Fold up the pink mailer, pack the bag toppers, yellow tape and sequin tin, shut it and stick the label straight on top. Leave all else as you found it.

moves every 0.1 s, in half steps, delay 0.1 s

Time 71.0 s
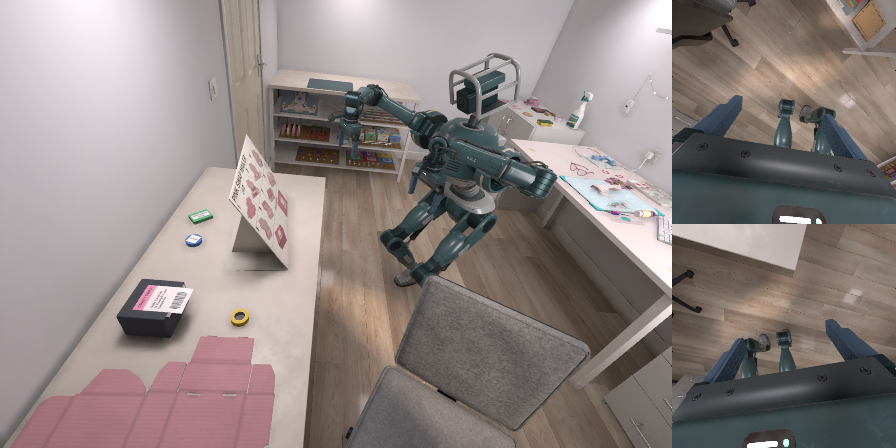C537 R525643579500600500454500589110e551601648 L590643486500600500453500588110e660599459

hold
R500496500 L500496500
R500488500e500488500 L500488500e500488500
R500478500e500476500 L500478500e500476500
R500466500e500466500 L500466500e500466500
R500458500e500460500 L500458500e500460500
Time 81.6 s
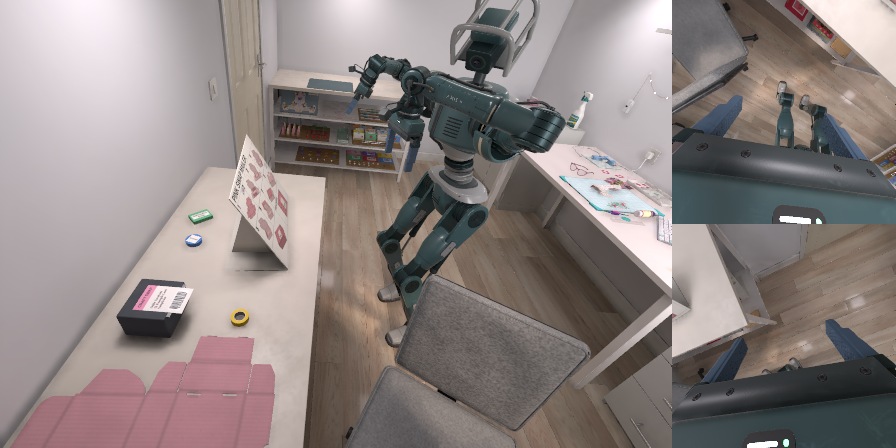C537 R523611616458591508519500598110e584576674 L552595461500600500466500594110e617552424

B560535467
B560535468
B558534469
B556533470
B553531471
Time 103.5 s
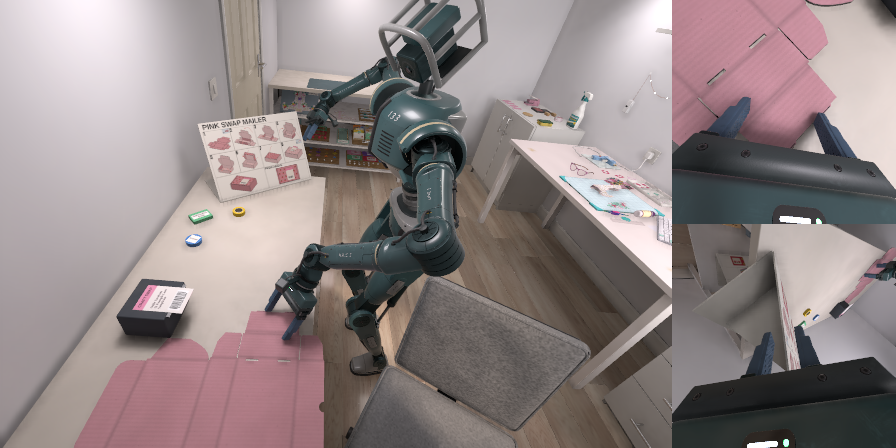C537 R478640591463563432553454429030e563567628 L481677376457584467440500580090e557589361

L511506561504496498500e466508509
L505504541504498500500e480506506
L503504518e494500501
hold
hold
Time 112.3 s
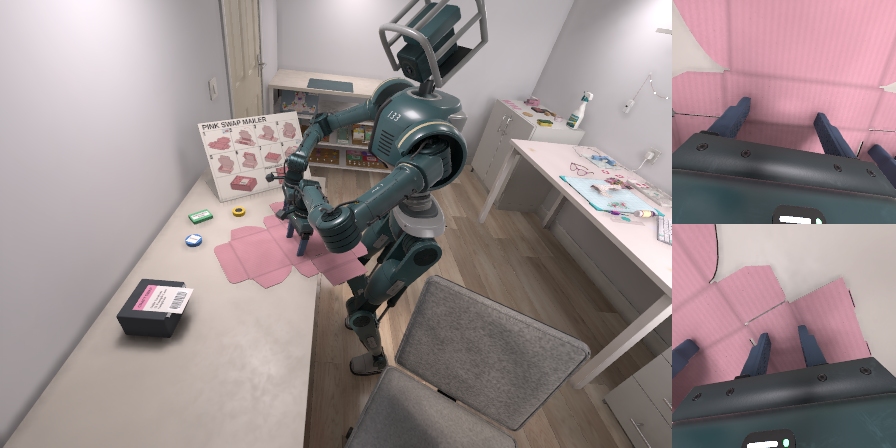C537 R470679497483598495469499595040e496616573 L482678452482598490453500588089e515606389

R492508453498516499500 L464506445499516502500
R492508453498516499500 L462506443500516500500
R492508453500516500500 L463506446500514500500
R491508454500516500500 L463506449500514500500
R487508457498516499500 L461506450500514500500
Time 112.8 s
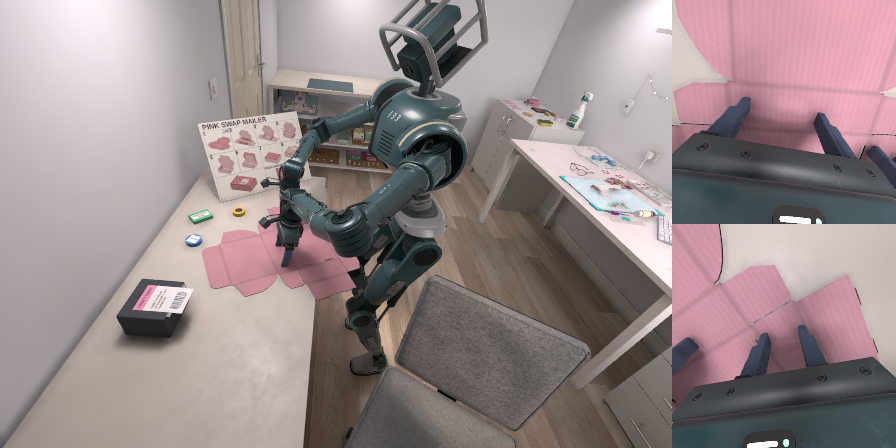C537 R467679485483598498483499599039e493618560 L473678439481598493466500594090e520602382

R485508460498514499500 L460506454500514500500
R483508463497512501500 L460506461499512502500
R479508470499508502500 L462506470499508502500
R478508479500506500500 L466506479500504500500
R477508488 L471506486500502500500
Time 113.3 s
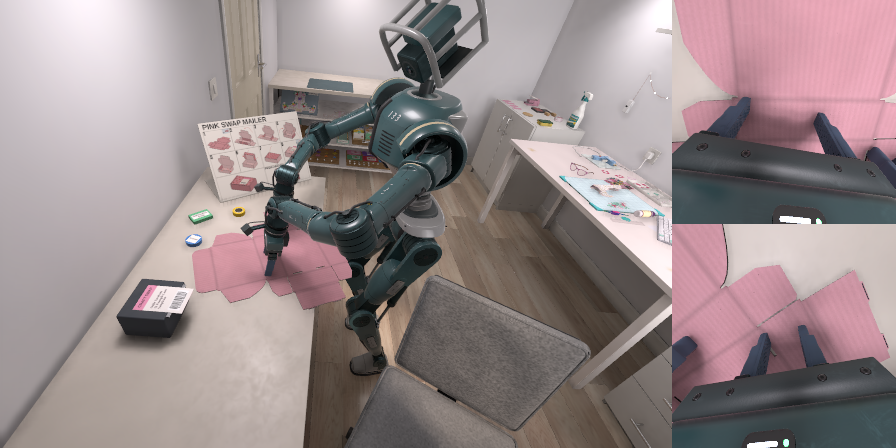C537 R463679476483598499493499600039e493618549 L463678429480598495476500597089e522599380

R484508495
R491508499 L492506497
hold
hold
hold
R493506493499506502500 L486506492499506502500e497494501
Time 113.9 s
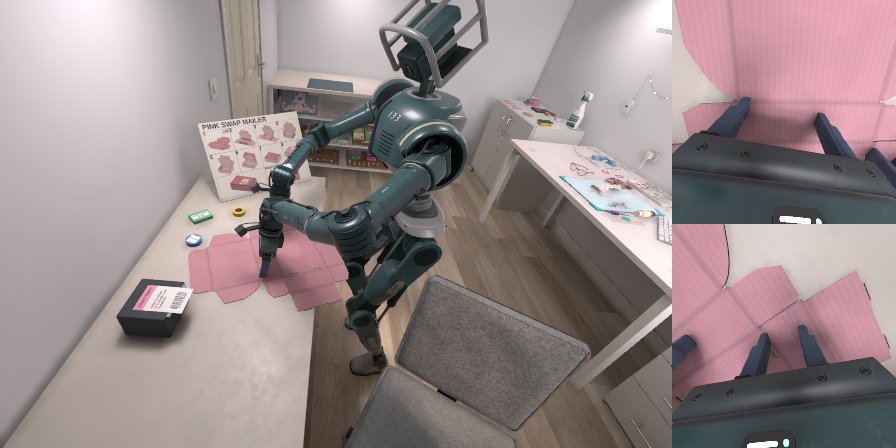C537 R461679475483599499494500600040e493618546 L461678428480598495477500597089e521599380

R491508485499510502500 L476506482499510502500e493492503
R490508478500512500500 L470506477500512500500
R490508475498514499500 L468506475500512500500
R490508478498512499500 L468506480500512500500
R491508480498510499500 L472506485500510500500
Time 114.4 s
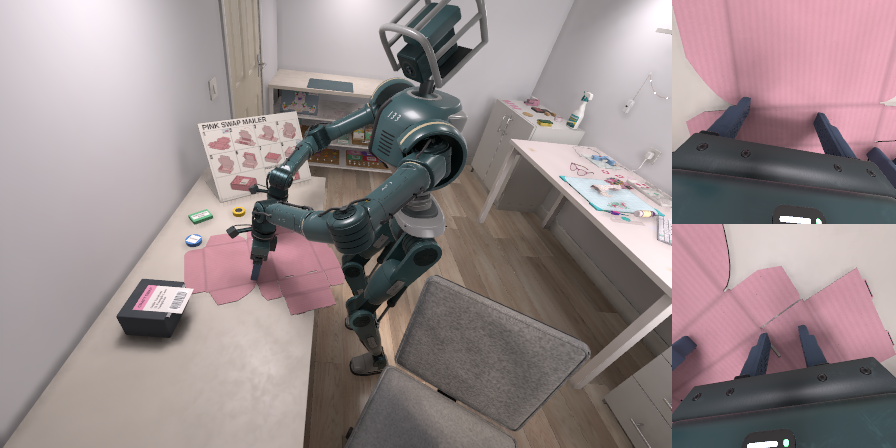C537 R459679471483598501503500600040e493618541 L455678424479598497485500599089e520598381

L482506491
R499502494 L493502496499502502460
R499476502499500502500 L497478501499500502460
R501444510e484474523 L503448507500500500460
R507424535498496503500 L516424527501502503462
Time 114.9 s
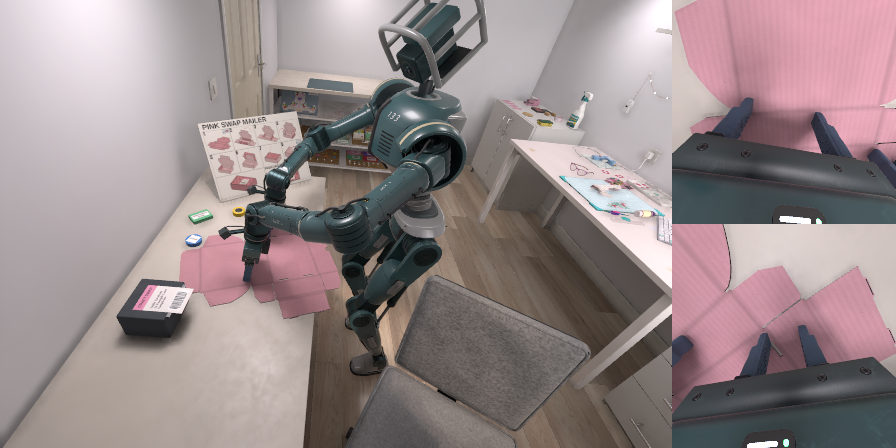C537 R458677469483598502507499600040e493617538 L452677422479598497490500599078e520597381

R513420562500494504500 L530420540
R516422576501492506500 L534420547499502502500
R516422576501492506500 L535420550500502504500e498464496
R517422574500492504500 L537422551500504504500
R518422577500492504500e500464580 L538422552
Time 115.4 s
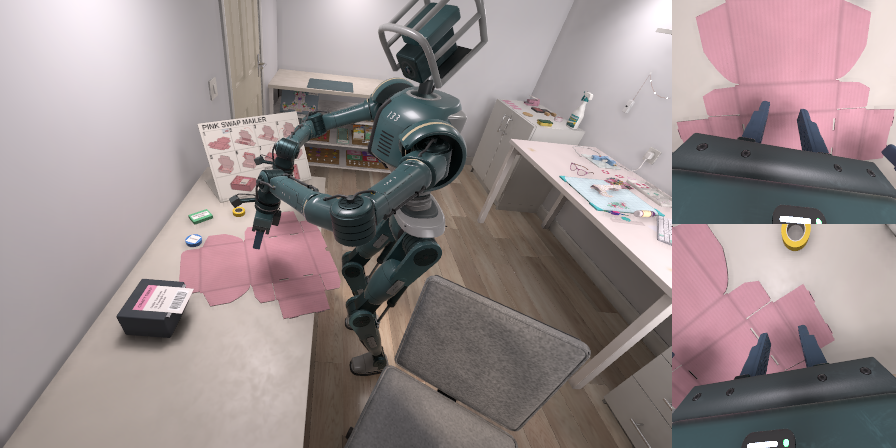C537 R462656484478598500501500600040e489609557 L459655432476597498492500600040e521589378

R518422577501492506500 L538420552499502502500
R515428571501492506500 L534428547501502503500
R510456544 L521458527
L506486509500502500500
R499500502
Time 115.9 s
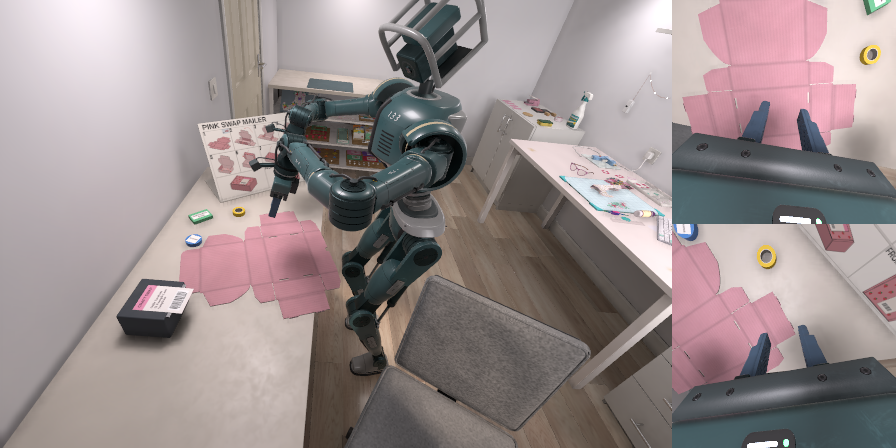C537 R466638502473596498494501600040e490601576 L468636444474596498494500600040e519582379

hold
B499500501
B495500510
B487501527
B478502544
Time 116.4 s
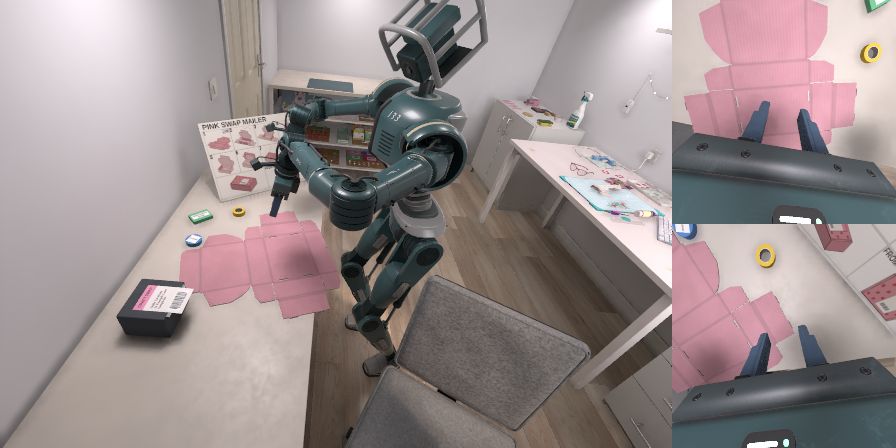C537 R466638501474597498493500600040e490601575 L469637443474597498493500600040e521581379

B472502555
B470502560
R500500500 B471502558
B476502548
B483501533
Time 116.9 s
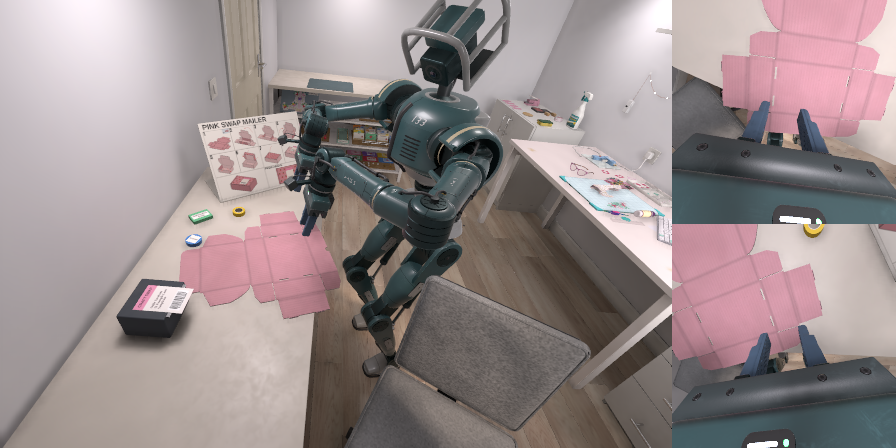C537 R482637480475597493474500597040e490601556 L496636423475597493474500596040e559582371

B493500515
hold
hold
hold
hold
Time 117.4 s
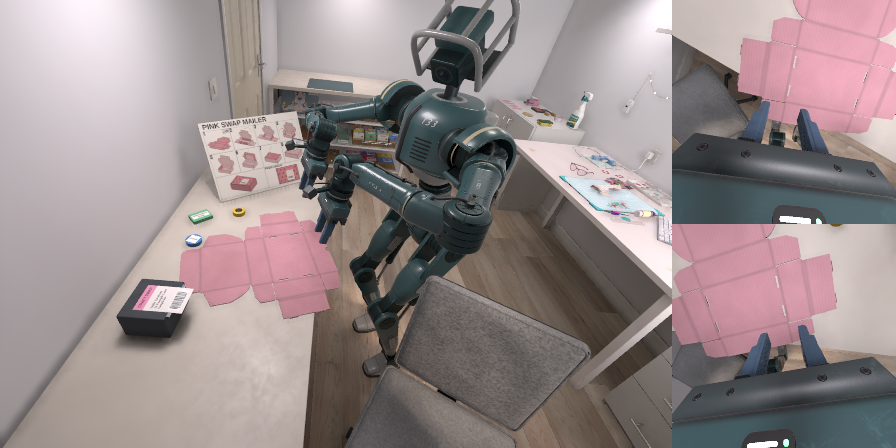C537 R487638474475597492468500595040e491601551 L504637419475597491468500595040e571582370

hold
hold
E499500
E484502
E457504
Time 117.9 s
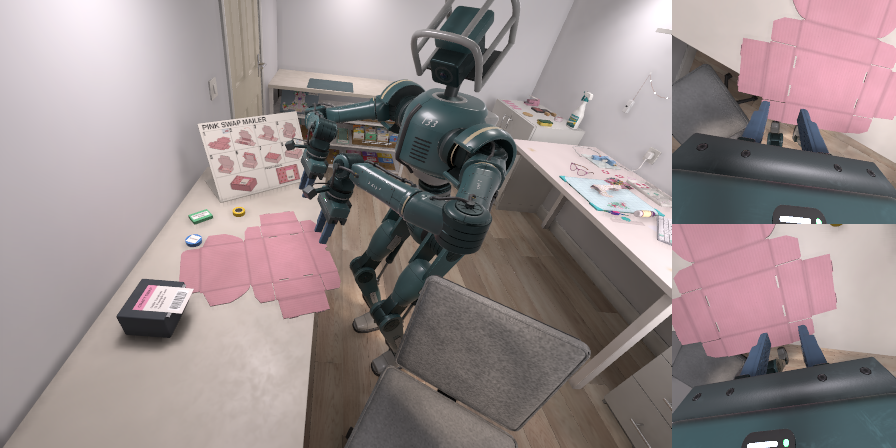C537 R487637474475597492468500595040e491601551 L504636419475597491468500595040e571582370

E430507
E419508
E432506
hold
hold
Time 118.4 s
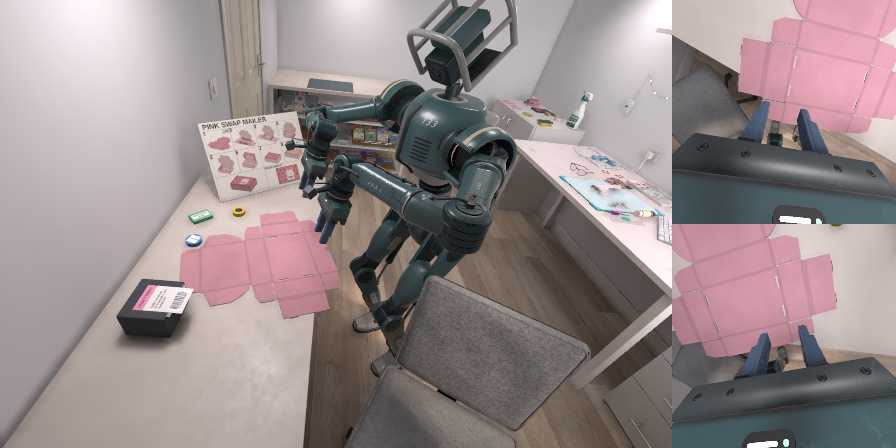C537 R487638474475597492468500595040e491601551 L505636419475597491468500595040e571582370

hold
hold
hold
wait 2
R520528494506466516460 L467526518502536505520
R542556487511434532500 L436554536506574512500
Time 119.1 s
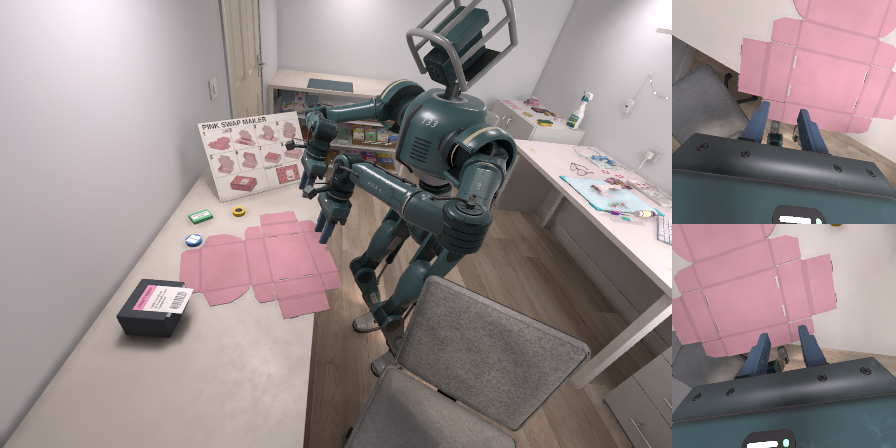C537 R487637474475597492468500595040e491601551 L505636419475597491468500595040e571582370

R550568484513422537500 L427566542507588512500
R550566484512420539500 L427564542507588512500
R550566484511422536500e503510495 L431562542507588514500e464534529
R551564482512424535500e503508490 L434560541507586514500
R551560482512426535500e504512487 L435558540507584514500
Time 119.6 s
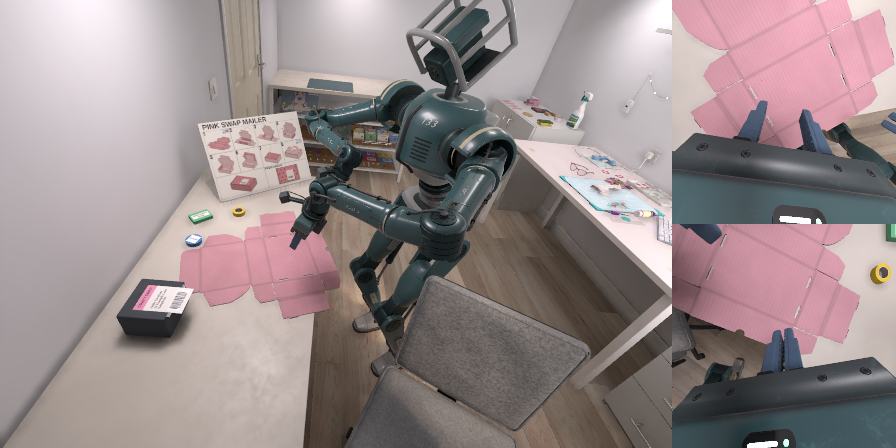C537 R500655470455586477419471552000e492605550 L486652429469593519543495590051e563591375

R552560483510428534500e503510484 L435558538505580513500
R552562483510428534500e502508481 L444560533506572512500
R553568481511426536500e505512476 L454564527505560509500
R541580484509442528500e509522477 L472560518503540508500
R519588489504468515500 L489552510
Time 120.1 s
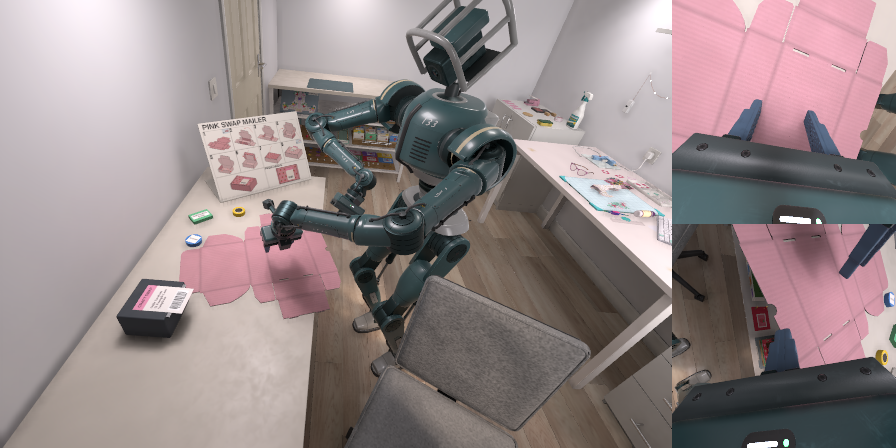C537 R514672465452574453421441487000e493608545 L470669438482589542591498542060e549603391

R490572489502486505500 L497546501499504502500
R465546485 L500544500
R466522488 L500532500
R482508496
hold
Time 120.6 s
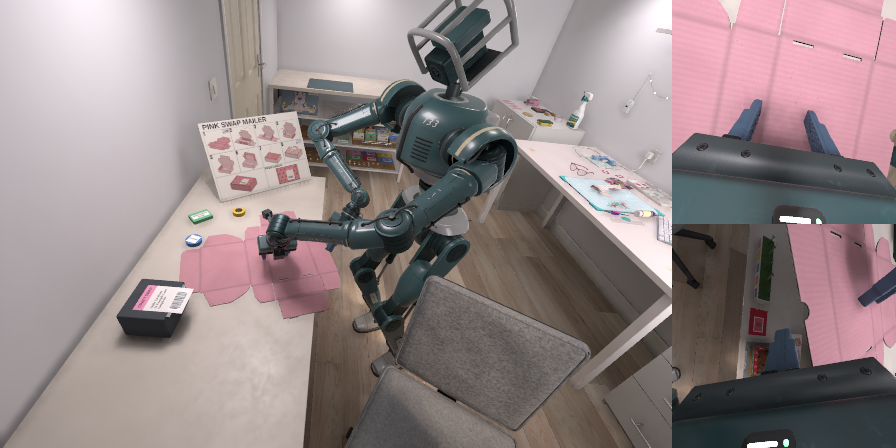C537 R512688462455572447429435473000e496614543 L469678440484588545594500534060e547609397

hold
hold
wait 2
R494502499
hold
hold
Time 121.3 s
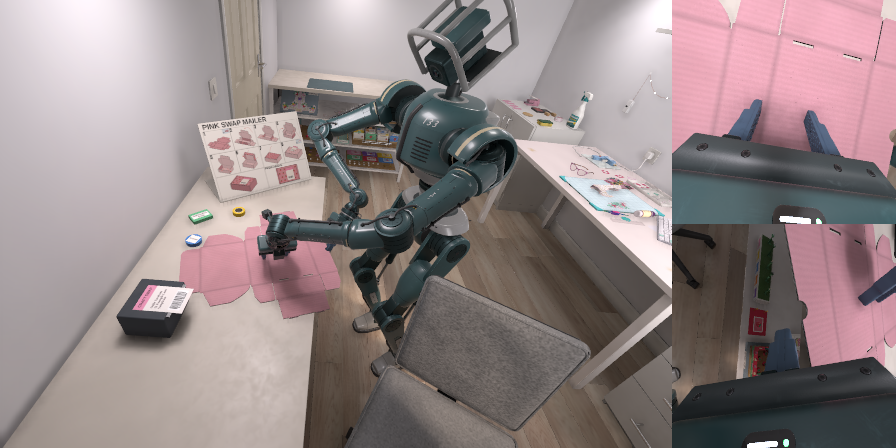C537 R511688462455572447428435474000e496613543 L469678440484588545594500534060e547609397

hold
R493482497 L500526500
R489462495e487468500 L500524500
R487454496
R485458495 L500522500
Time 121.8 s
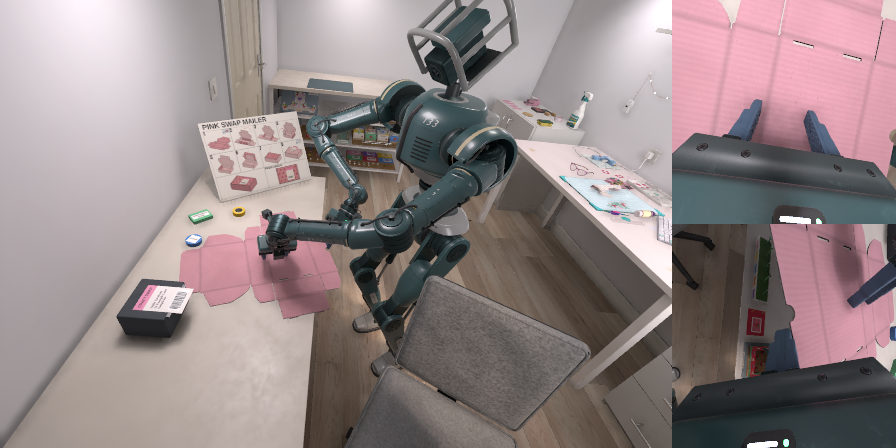C537 R509683461455572447428436474000e494610544 L469678440484588545594500534060e547609397

R476458491
R468458489500500500500
R460458490502500496500
R455462492503500493500
R450472489505500485500e487442509
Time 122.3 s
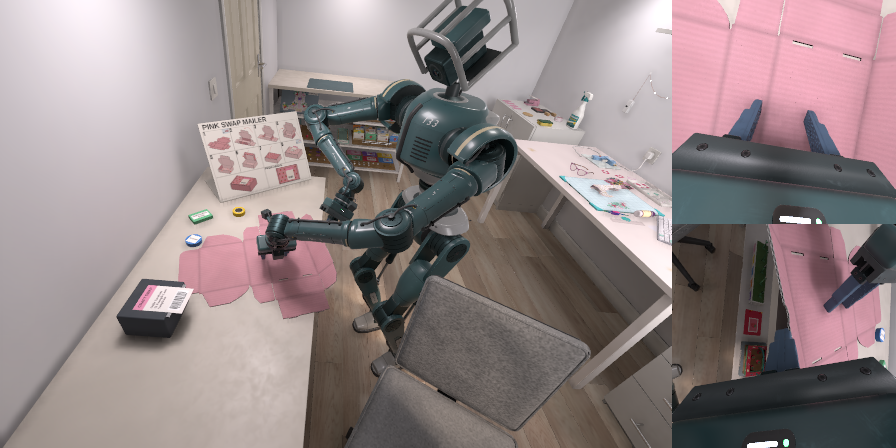C537 R504672460458574448426438472000e491601546 L468678439483588544594500535060e547609397

R443480484509502477500
R436494481512502475500
R436506481511500472500
R442520481510502474500
R448530484509502476500
